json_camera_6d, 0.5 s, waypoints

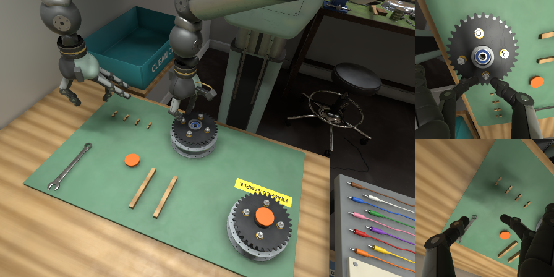R -340 -116 688, -10 64 76, 93 -21 29, 58, tips 0 -39 145, 23 103 129, 0 37 146, -23 101 131. L -73 -78 724, -10 65 76, -59 58 -57, 21, tips 0 20 145, 23 -102 129, 0 -19 147, -23 -102 129. Base. Camera 626, 10 -64 -76
{"right": {"position": [-0.340, -0.116, 0.688], "rotation": [-0.344, -0.740, 0.579, 0.934, -0.205, 0.292], "gripper": 0.058, "thumb": [0.000, -0.039, 0.145], "index": [0.023, 0.103, 0.129], "middle": [0.000, 0.037, 0.146], "ring": [-0.023, 0.101, 0.131]}, "left": {"position": [-0.073, -0.078, 0.724], "rotation": [0.802, 0.501, -0.325, -0.590, 0.576, -0.566], "gripper": 0.021, "thumb": [0.000, 0.020, 0.145], "index": [0.023, -0.102, 0.129], "middle": [0.000, -0.019, 0.147], "ring": [-0.023, -0.102, 0.129]}, "base": [0.000, 0.000, 0.000]}

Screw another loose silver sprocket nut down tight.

{"right": {"position": [-0.340, -0.116, 0.688], "rotation": [-0.344, -0.740, 0.578, 0.934, -0.205, 0.293], "gripper": 0.058, "thumb": [0.000, -0.038, 0.145], "index": [0.023, 0.103, 0.129], "middle": [0.000, 0.037, 0.146], "ring": [-0.023, 0.103, 0.129]}, "left": {"position": [-0.044, -0.091, 0.723], "rotation": [0.229, 0.757, -0.612, -0.968, 0.113, -0.222], "gripper": 0.021, "thumb": [0.000, 0.020, 0.145], "index": [0.023, -0.102, 0.129], "middle": [0.000, -0.019, 0.147], "ring": [-0.023, -0.102, 0.129]}, "base": [0.000, 0.000, 0.000]}
